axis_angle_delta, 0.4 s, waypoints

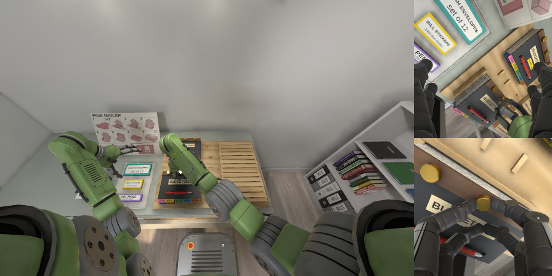R 443 134 118, -9 -6 -99, 57 -82 0, 15, tips 18 -15 146, 18 16 146, -18 7 143, -18 -7 143. L 455 383 244, 30 -21 -93, 75 -54 37, 126, tips 18 74 147, 18 -74 147, -18 -74 147, -18 74 147. Base. Camera 110 1 839, 63 -1 -77, -1 -100 0

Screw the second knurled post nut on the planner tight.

right position: -0.2 1.7 0.0; rotation: 0.01 0.00 -1.00 55.7; gripper: 0.0; thumb: 0.0 0.6 -0.2; index: 0.0 -1.4 -0.5; middle: 0.0 -0.3 -0.1; ring: 0.0 0.3 -0.1
left position: 0.0 0.0 0.0
base: 0.0 0.0 0.0
